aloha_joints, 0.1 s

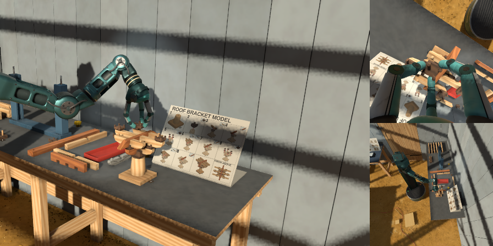R joints -33 60 72 -40 -101 -136, 609 249 276, 11 -2 -99, -86 49 -11, 34, tips 0 -23 152, 23 13 152, -23 13 152. Torso joints 592. Base. Camera 830 -1091 696, -3 96 -29, 100 5 7
[-0.572, 1.050, 1.252, -0.690, -1.771, -2.371, 0.23, 0.000, -0.023, 0.152, 0.023, 0.013, 0.152, -0.023, 0.013, 0.152, 0.592, 0.000, 0.000, 0.000]

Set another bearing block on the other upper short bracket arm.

[-0.566, 1.053, 1.249, -0.682, -1.771, -2.373, 0.13, 0.000, -0.021, 0.151, 0.015, 0.011, 0.149, -0.016, 0.011, 0.150, 0.592, 0.000, 0.000, -0.003]
